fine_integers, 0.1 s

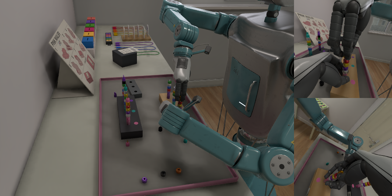R 442 80 145, 0 0 -100, 42 91 0, 5, tips 15 38 124, 23 57 125, 5 57 124. L 438 80 64, -64 -38 -67, -50 87 -1, 8, tips 15 -35 124, 24 -57 125, 6 -60 125. Base. Camera 686 693 547, -17 -83 -54, -98 18 3
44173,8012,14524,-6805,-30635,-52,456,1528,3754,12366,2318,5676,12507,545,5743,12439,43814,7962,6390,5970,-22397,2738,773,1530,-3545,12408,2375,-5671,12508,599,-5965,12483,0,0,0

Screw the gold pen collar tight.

44174,7912,14824,-6806,-30637,-51,0,1528,5154,11866,2218,4876,12207,545,4943,12039,43819,7966,6403,5970,-22394,2738,0,1539,-3920,12303,2351,-5569,12473,589,-5756,12387,-2,-2,0
